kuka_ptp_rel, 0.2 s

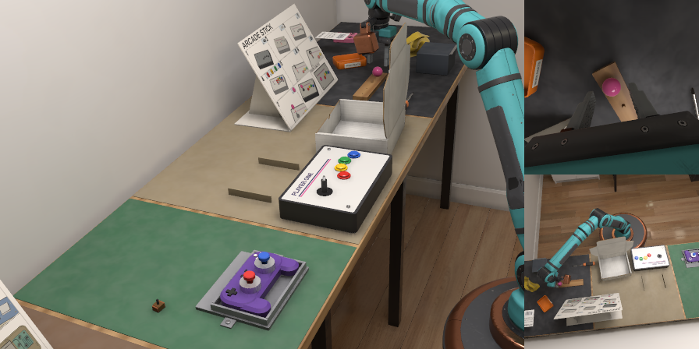R joints 27 29 65 0 86 -120, 843 -399 921, 0 0 -100, -100 -5 0, 55. Base. Camera -313 1335 1680, 62 -61 -49, -73 -68 -8

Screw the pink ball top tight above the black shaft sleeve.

PTP_REL {A1 -0.02, A2 -0.07, A3 0.93, A4 0.00, A5 -0.85, A6 0.02}
